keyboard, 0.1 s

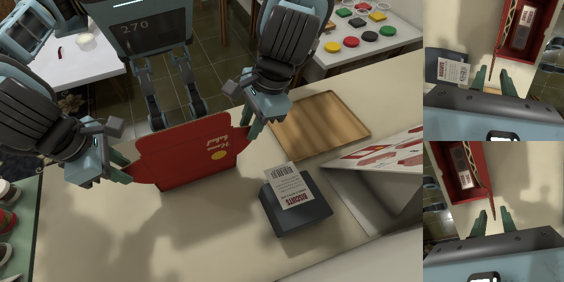R -211 399 191, 24 97 6, 33 -2 -94, 30. L 53 401 286, -22 97 -10, -33 3 94, 31. Base. Camera 568, -6 84 54, 100 8 0

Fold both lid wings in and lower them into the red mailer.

-
